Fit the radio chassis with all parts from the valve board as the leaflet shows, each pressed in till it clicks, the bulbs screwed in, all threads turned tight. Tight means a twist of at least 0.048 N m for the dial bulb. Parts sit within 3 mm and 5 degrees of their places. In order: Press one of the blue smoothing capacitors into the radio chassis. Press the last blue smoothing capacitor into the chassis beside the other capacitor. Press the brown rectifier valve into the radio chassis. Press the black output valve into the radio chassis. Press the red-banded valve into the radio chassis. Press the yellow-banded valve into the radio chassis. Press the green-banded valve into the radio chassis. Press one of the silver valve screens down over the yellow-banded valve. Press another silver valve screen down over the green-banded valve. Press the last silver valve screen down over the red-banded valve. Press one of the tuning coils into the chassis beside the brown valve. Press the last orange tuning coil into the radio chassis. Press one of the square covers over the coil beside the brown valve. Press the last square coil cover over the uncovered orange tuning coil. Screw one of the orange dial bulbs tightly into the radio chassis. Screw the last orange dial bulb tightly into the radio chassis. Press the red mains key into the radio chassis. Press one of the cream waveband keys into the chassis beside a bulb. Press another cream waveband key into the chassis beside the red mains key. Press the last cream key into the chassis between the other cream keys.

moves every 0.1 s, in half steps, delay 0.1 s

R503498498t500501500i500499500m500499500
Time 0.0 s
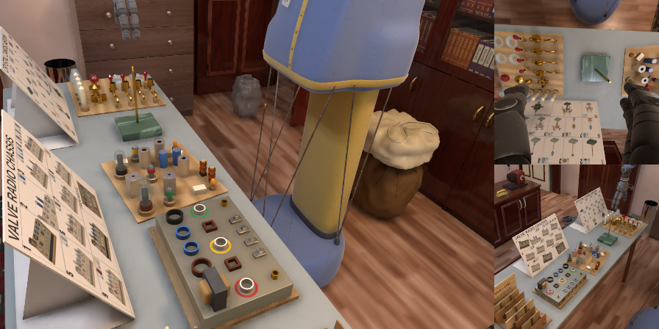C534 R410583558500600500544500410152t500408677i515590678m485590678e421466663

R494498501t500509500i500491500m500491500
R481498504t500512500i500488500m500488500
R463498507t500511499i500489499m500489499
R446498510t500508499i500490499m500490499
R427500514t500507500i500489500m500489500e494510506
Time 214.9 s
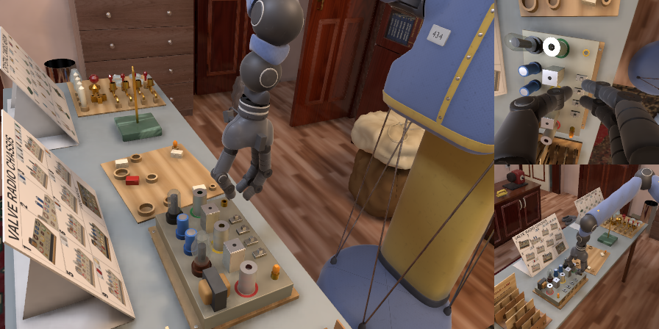C534 R500627420491599494583511554012t500482676i515517678m485516678e498497527

R444498603503496498500
R444498603502496496500
R442500604504494495500e492500595
R443502606505494497500e497498587
R446502602503494498500e499504586
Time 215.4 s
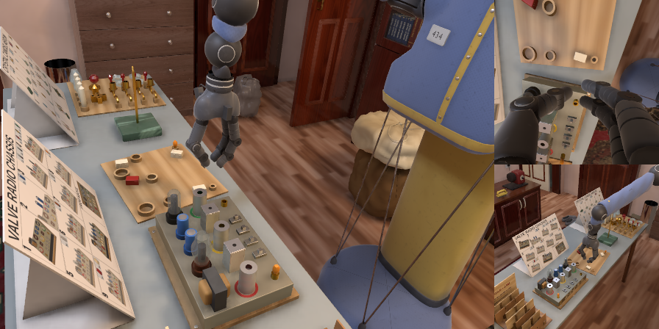C534 R484628450495600496581507559012t500482676i515517678m485516678e495497555

R444504603503494498500e501508590
R442506604503496498500e504510583
R444508603503496498500e505514578
R445512601503494498500e501540587
R445516601503494498500e502548584
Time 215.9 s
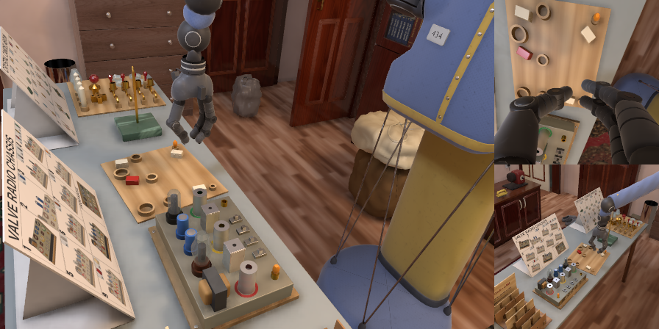C534 R468630480497600498577504563012t500482676i515517678m485516678e497501580

R447524597503496498500e505534566
R455526586503496498500e506522547
R464530569e503528537
R475534549503498501500e498548533
R485532530e495548519
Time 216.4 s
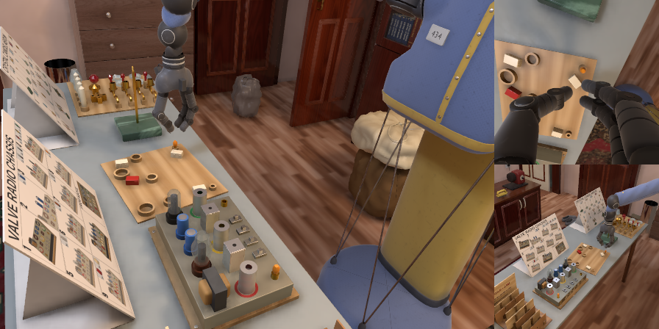C534 R455639504500600499575500566012t500482676i515517678m485516678e498510595

R494530517
R499514505
hold
R503496498
hold
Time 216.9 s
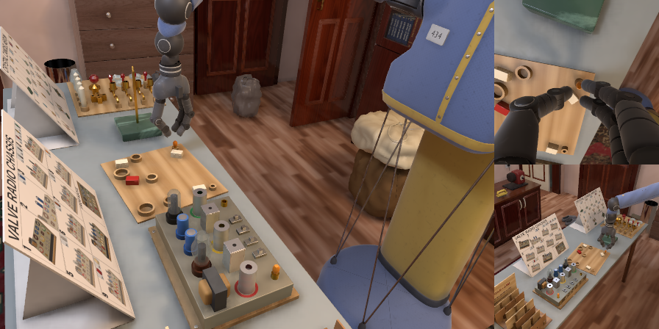C534 R453644507500600500575500566012t500482676i515517678m485516678e498514596

hold
R503508498
R505522497
R506530499
R504530500501498502500
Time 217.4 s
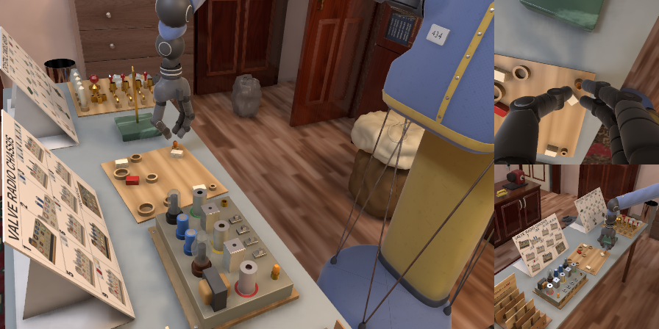C534 R454648507500600500575500566012t500482676i515517678m485516678e497516595

R504526500
R503518498500500500500
R502512499
R502506499
hold
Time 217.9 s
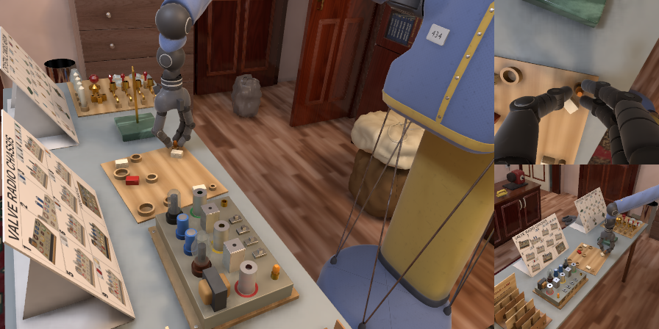C534 R454654507500600501574500567012t500482676i515517678m485516678e496519594

hold
Rt500502500i500498500m500498500
Rt500505500i500496500m500496500
hold
Rt500505500i500496500m500496500
Rt500505500i500496500m500496500
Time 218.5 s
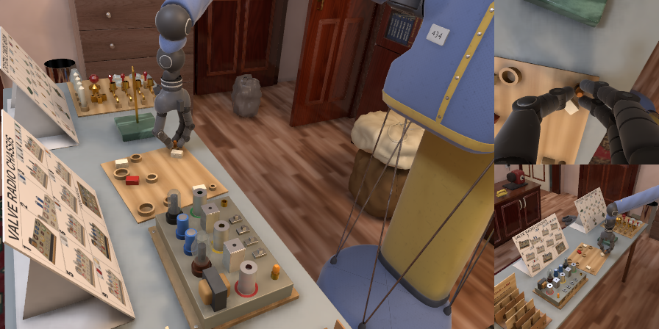C534 R454655507500600501574500567005t500486676i515514678m485513678e496519594

Rt500499500i500496500m500496500
Rt500499500i500501500m500495500
Rt500503499i500498499m500499499
Rt500507498i500498499
R503488501t500506498
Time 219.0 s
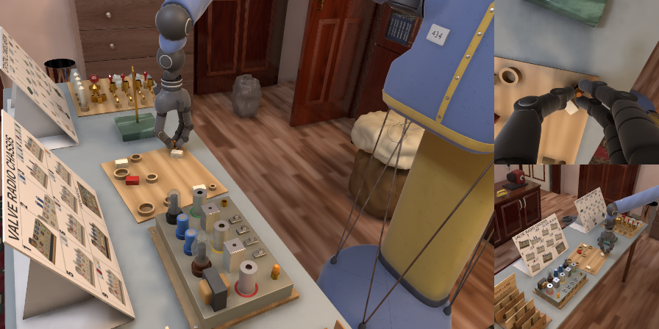C534 R454655507500600501574500567002t500486677i515513678m485509678e496519594

R503474498t500504499m500499499
R507458492500496500500
R512446484500488500500e503472494
R525444463500474500500e499464475
R539452436500456500500
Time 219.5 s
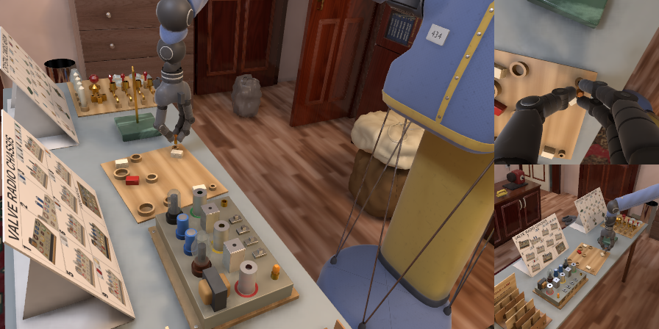C534 R455645505499600500570500572001t500489677i515513678m485511678e497513593

R547462418500444500500
R552472410502438499500i500497499m500498500
R557478405502434499500t500504498m500497499e490474418
R557482405500434500500e493476419
R555484406499434498500i500496499e494480418
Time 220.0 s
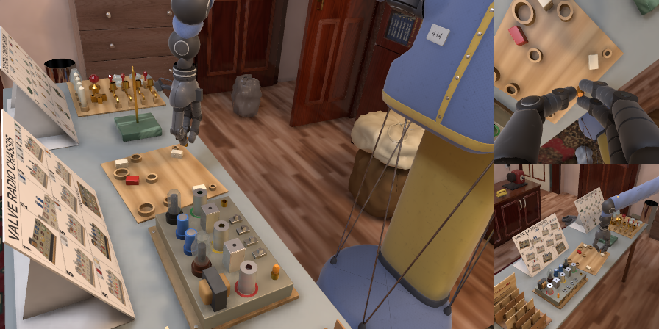C534 R468637481499600501520500598000t500489677i515513678m485511678e495504573

R556486408499434498500e496482417
R556490408499436498500e500484415
R555490406500436500500
R555492406500434500500
R557492405499434498500
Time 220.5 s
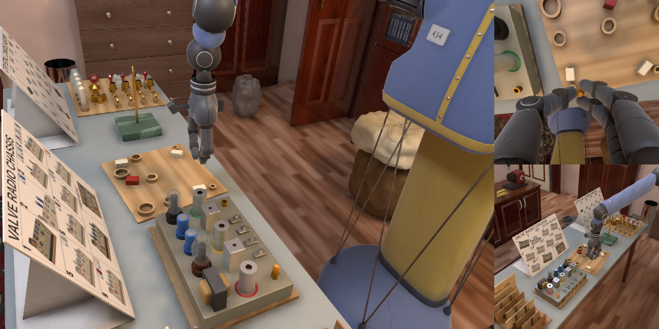C534 R483635455499600501458499591000t500489676i515513679m485511678e495498548

R553496412497440499500
R545500421498446501500e513492421
R538504434500454500500e514494428
R534506446499462498500e511500443
R523512464499474498500
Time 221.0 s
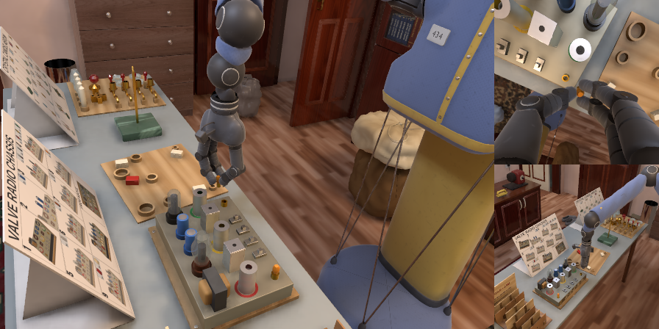C534 R495636433500600501418499557000t500489676i515513679m485511678e499496526

R514514480498486501500
R508510491498494501500
hold
hold
R505500501500500504500
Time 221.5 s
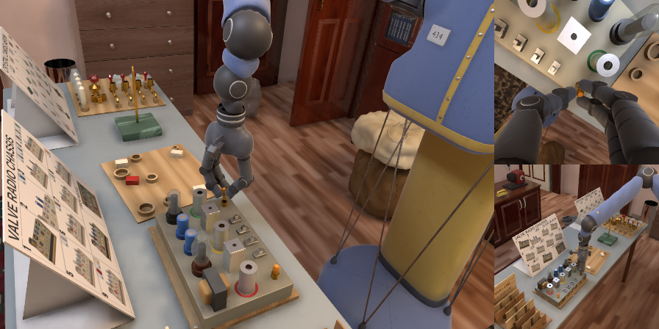C534 R497638429500600500412500548000t500489676i515513679m485511678e499497523

R508504502500500507500
R507506500
R504506500501500502500
R502506499
R502504499
